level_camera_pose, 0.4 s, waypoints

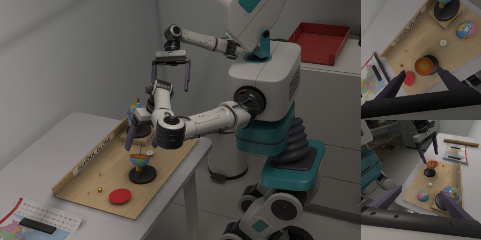R -129 1043 1965, -10 65 -75, -98 7 19, 128. L -236 1108 1654, -39 92 5, 80 31 52, 105. Base. Camera 2018, -4 52 85, 100 8 0
R468761741490565425402507519128 L441777664461592505580531552105 B500500500

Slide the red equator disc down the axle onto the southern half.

L435763650465594500549519585108
